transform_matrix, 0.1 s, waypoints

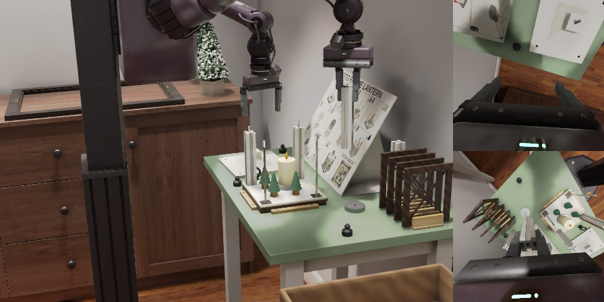R 481 -181 301, 1 0 -100, -82 57 -1, 25. L 412 375 136, 0 0 -100, -97 -23 0, 110. Base. Camera -124 -1646 682, 19 93 -31, 98 -21 -4
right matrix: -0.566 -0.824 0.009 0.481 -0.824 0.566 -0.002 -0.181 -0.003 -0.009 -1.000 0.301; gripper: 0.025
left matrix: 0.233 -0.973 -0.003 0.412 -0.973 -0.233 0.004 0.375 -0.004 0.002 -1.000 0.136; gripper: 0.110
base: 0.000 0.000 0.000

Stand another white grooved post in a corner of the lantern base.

right matrix: -0.097 -0.995 0.006 0.437 -0.995 0.096 -0.005 -0.125 0.004 -0.006 -1.000 0.346; gripper: 0.000
left matrix: 0.233 -0.973 -0.003 0.412 -0.973 -0.233 0.004 0.375 -0.004 0.002 -1.000 0.135
base: 0.001 -0.001 0.000
